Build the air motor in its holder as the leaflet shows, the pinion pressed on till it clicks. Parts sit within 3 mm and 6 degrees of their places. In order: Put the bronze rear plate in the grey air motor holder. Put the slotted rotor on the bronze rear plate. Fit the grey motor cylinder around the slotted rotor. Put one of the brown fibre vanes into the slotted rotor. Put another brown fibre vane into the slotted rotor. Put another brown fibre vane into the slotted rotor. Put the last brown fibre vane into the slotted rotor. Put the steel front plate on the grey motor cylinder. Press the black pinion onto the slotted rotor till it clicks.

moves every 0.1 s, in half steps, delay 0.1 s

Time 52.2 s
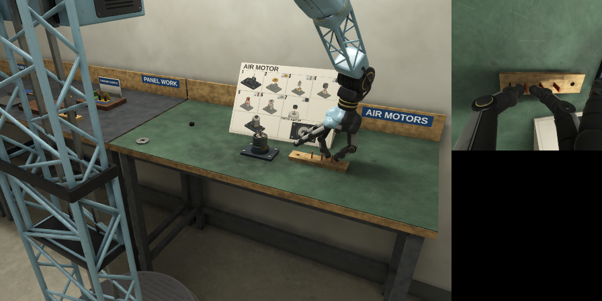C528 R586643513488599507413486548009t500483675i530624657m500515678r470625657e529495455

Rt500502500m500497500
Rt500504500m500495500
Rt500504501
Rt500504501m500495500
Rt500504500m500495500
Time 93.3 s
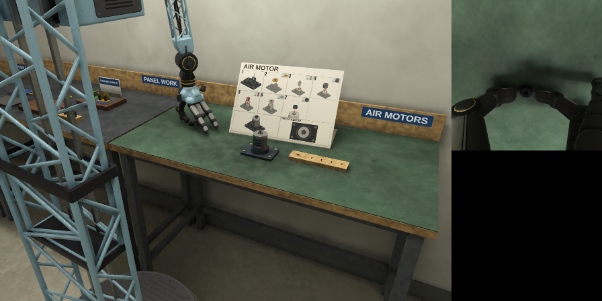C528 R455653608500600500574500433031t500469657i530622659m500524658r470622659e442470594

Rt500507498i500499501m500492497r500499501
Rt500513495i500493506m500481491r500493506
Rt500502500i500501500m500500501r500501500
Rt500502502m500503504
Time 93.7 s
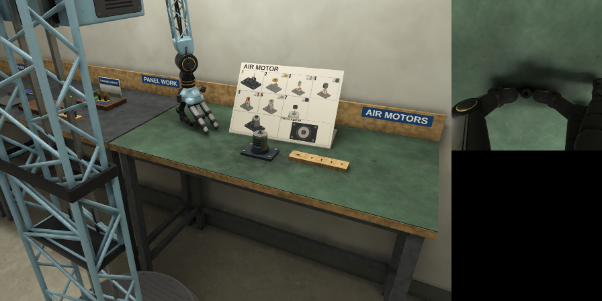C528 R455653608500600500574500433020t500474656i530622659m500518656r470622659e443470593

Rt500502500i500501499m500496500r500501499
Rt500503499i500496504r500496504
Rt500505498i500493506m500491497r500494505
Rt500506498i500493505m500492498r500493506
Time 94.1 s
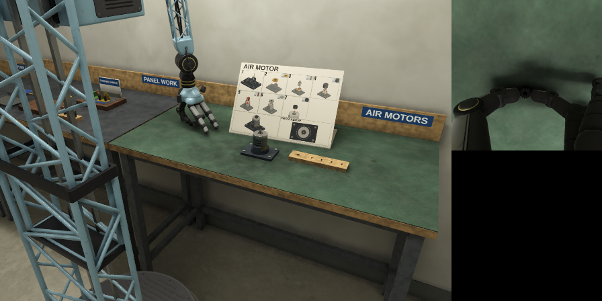C528 R455653608500600500574500433018t500476657i530622659m500516658r470622659e443470593

Ri500496503m500492498
Rt500507497i500494504m500490496r500494505
Rt500508497i500492505m500489495r500494504
Ri500492505m500488495r500496503
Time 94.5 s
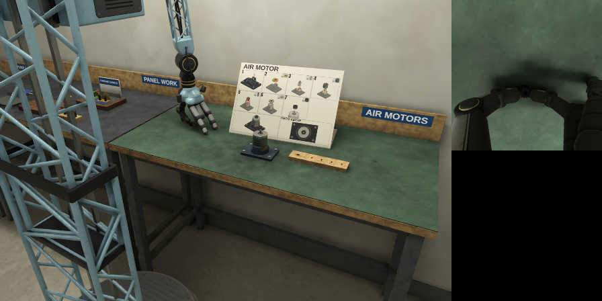C528 R455653608500600500574500433016t500477657i530615665m500516659r470616665e443470593

Rt500509497i500492505m500487494
R498498500t500509496i500493505m500486493r500496503
R502486496t500510495i500494504m500485492r500498501
R508470488500498502500i500496502m500484491r500500499
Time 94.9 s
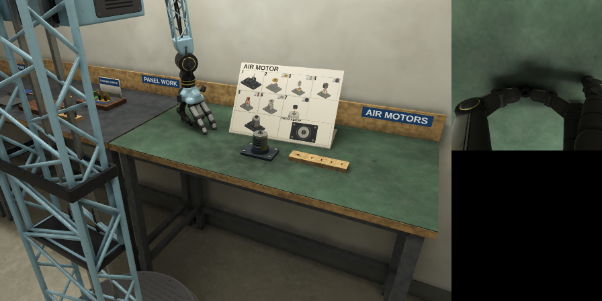C528 R455653608501600500574500433015t500477658i530609669m500516660r470612667e442470594

R525458467500496502500t500511495i500499500m500483491r500501499
R540452441i500501499m500482491r500498501
R553452424500496502500t500512494m500482490r500495503
R561454414500494502500m500481489r500496502
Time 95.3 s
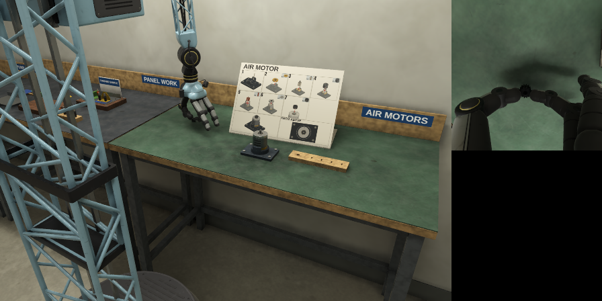C528 R460645601500600500575500434015t500477658i530605671m500516660r470611668e452461589

R563460412500494500500t500513493m500480488r500497502
R565462414500496500500
R569464416500496502500t500514493i500500501m500479487r500498501
R571468416498496502500
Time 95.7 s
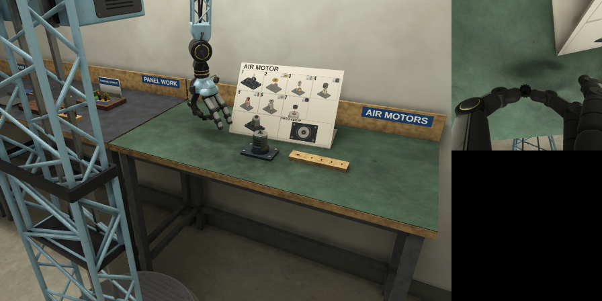C528 R474635583500600501578500438015t500477658i530606670m500516660r470607670e477451574

R575470418498494500500t500514492i500498501m500478486r500498501
R577472420500494500500
R581472423500496500500t500515492i500499500m500476485r500498501
R585474425500496500500t500516491i500498501m500476484
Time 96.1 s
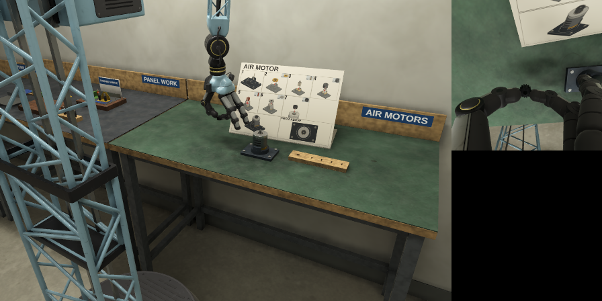C528 R490628565500600501581501441015t500477658i530604672m500516660r470604671e493444557

R588476431498494500500
R588480433i500497501m500474483r500498501
R584486439500496500500
R580492443500496500500t500517490i500498501m500473482r500497501
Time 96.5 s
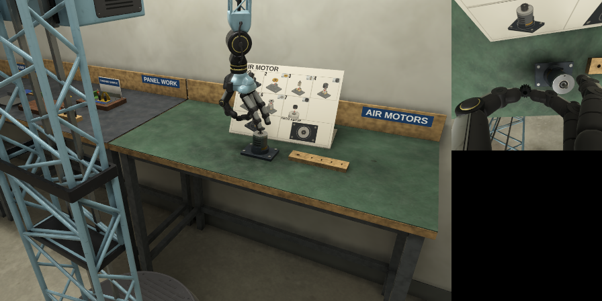C528 R509623550500600500583500444015t500477658i530602673m500516660r470603672e503439543

R566500452500496500500
R551510466t500518490i500498501m500472481r500498501
R531518479498498500500
R514520490t500519489i500498501m500471480r500498501
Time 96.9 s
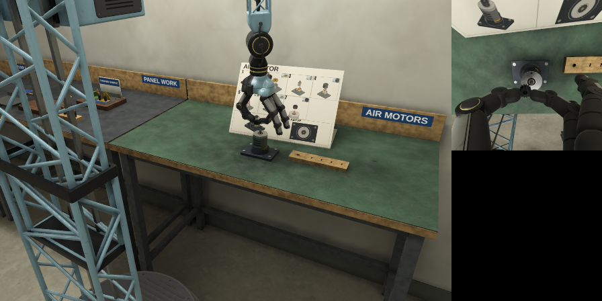C528 R523623539499600501584501446015t500477658i530600673m500516660r470600673e510440532

R502514500
Rt500520488i500498501m500470478r500497502
hold
Ri500497502m500469477r500498501
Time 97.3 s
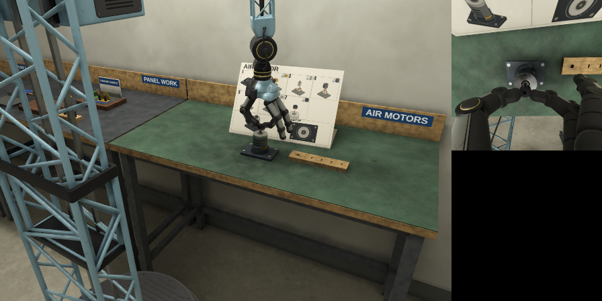C528 R525626538499600500584501446015t500478658i530598674m500516660r470598674e511443533

hold
hold
Rr500499501
hold
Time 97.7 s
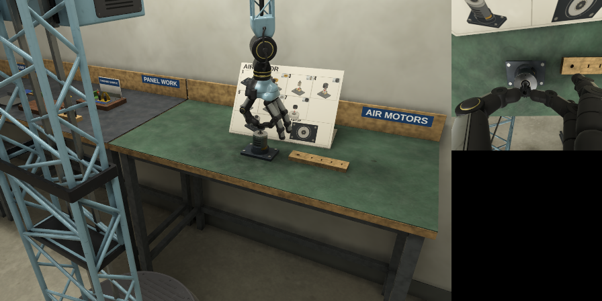C528 R525626538499600500584501446015t500478658i530595676m500516660r470596676e511443533

hold
R500500500502500500500
R500504498
R500506498504500502500
R500506500504500502500
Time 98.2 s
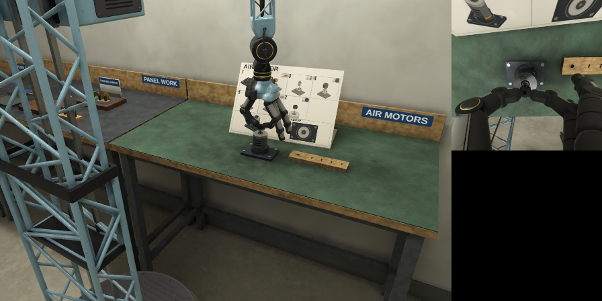C528 R525627538499600501584501446015t500478658i530595676m500516660r470595676e512443531

R500506498504500500500
R498508500502500500500
R498510500
R500510500
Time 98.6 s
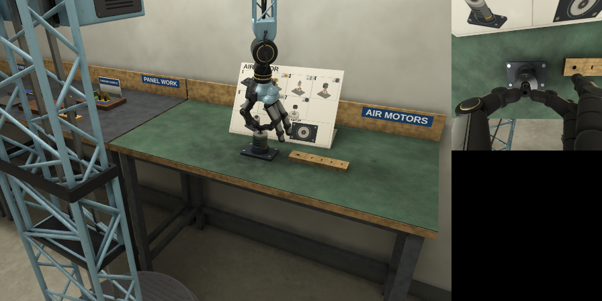C528 R525628538498600503584503447015t500478658i530595676m500516660r470595677e514444527

R500510500
R500508500
R500508500
R500510500
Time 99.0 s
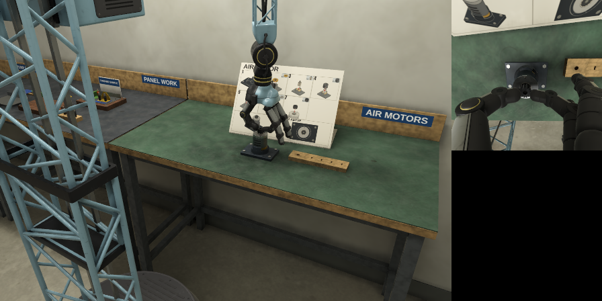C528 R525631538498600503584503446015t500478658i530595676m500516660r470595677e515447528

hold
R500500500
hold
hold
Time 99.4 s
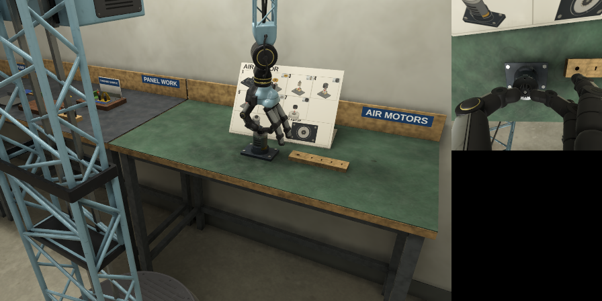C528 R525631538498600503584503446015t500478658i530595676m500516660r470595677e515447527

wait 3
R500506500
R500510500
R500514500
R500518500
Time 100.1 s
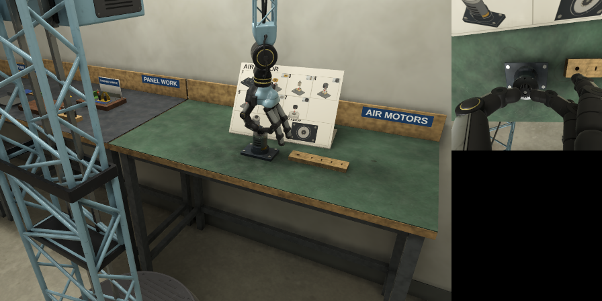C528 R525631538498600503584503446015t500478658i530595676m500516660r470595677e515448527

R500524500i500499500m500469479
R500526500
R500526500
hold
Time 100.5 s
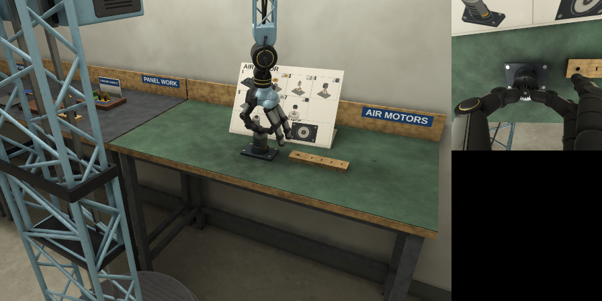C528 R525632538499600504584503446016t500477657i530594676m500516659r470595677e516448527

hold
R498514500
R498506500
R498502500
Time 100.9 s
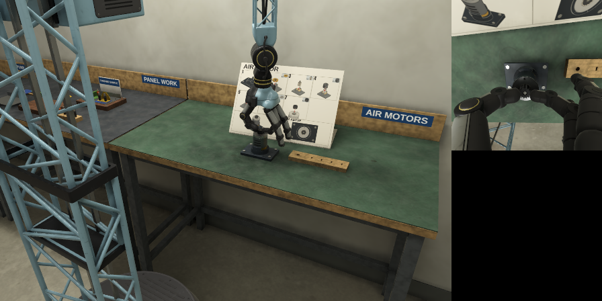C528 R525632538498600504584503446016t500477657i530594676m500516659r470595677e516448526

R498498500
R500498500
R500498500
hold
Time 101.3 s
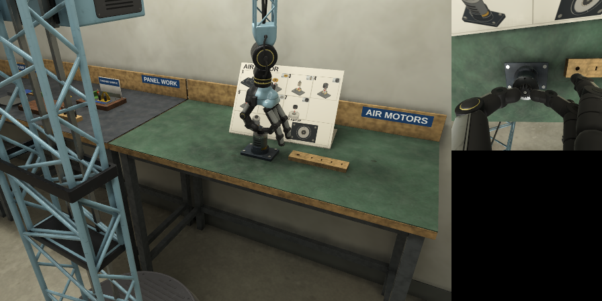C528 R525632538498600503584503446015t500477658i530594676m500516660r470595677e515448527

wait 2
R500500500t500511494m500483490
R500502500t500500499m500499500
R500500500t500499500m500501500
Rt500499500
R500498500t500499500m500501500
R500494500t500499500m500501500
R500482500t500495500i500502499m500505500r500502499
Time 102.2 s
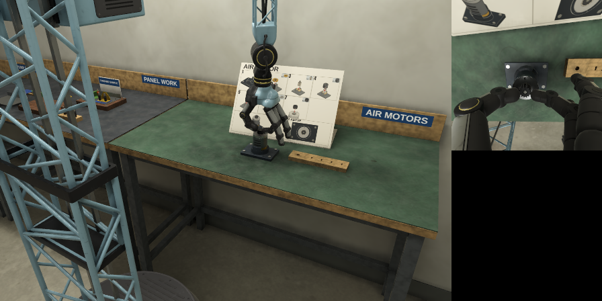C528 R525631538498600503584503446018t500476658i530594676m500517661r470595677e515447527

R500466500i500515492m500507500r500516491
R500442500t500498500i500517491m500505500r500519489
R498424500t500501500i500517490r500519488
R500416500i500515490r500515489
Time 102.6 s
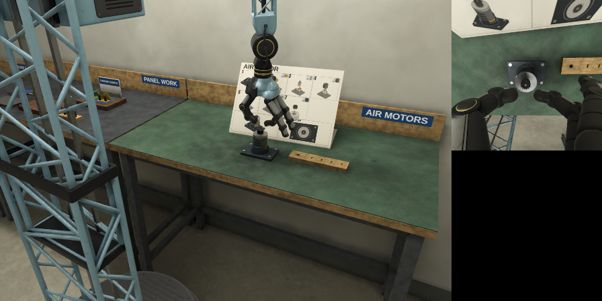C528 R525622538499600503584503446028t500472658i530608669m500523661r470610668e513440527

R500420502i500513490r500511491
R500436502t500501500i500509492r500507494
R500454500r500504497
R500476498i500503498
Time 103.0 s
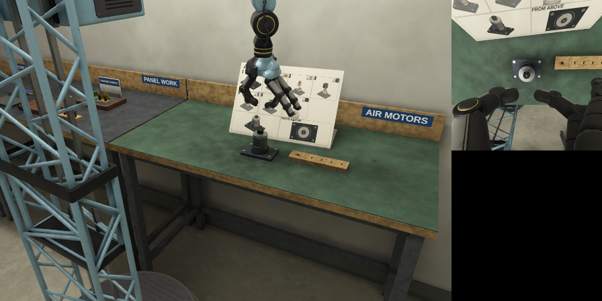C528 R525606538499600503584503446026t500474658i530622659m500523661r470623658e506424527

R500492500
hold
hold
hold
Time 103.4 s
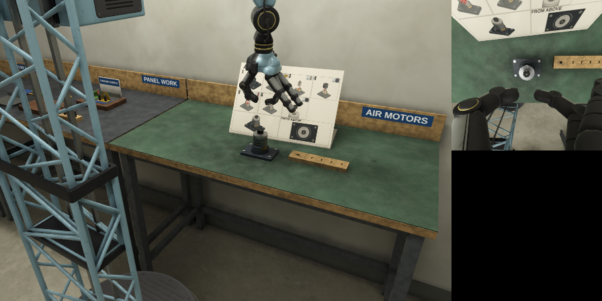C528 R525604538498600503584503446026t500474658i530625657m500523661r470624657e505422527

hold
hold
hold
hold
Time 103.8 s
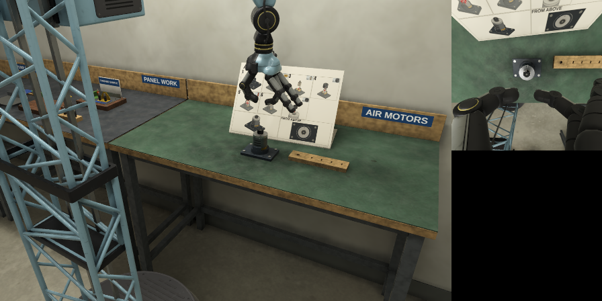C528 R525604538498600503584503446026t500474658i530625657m500523661r470624657e505422527

hold
hold
hold
hold
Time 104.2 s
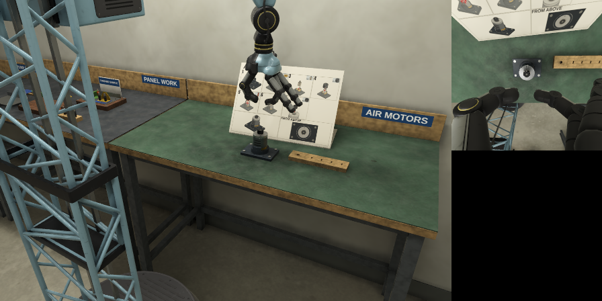C528 R525604538498600503584503446026t500474658i530625657m500523661r470624657e505422527

done
